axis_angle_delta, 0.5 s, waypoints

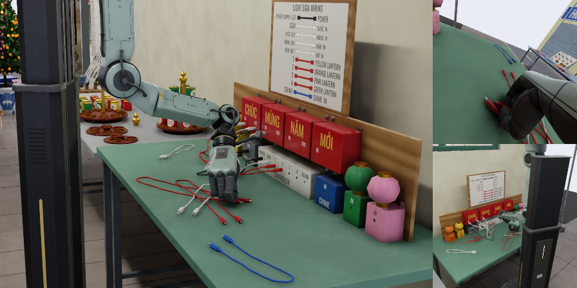R 385 -34 -1, 14 -12 -98, -24 -97 9, 0, tips 22 43 128, 25 66 131, 8 53 86, -13 48 76. Base. Camera 313 -1598 546, 1 97 -23, 100 -1 2

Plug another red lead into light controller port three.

position: -1.8 0.9 1.6; rotation: 0.70 -0.08 0.71 1.4; thumb: 0.1 0.6 -0.2; index: 0.1 -0.6 -0.3; middle: 0.0 0.0 -0.1; ring: 0.0 0.1 -0.1
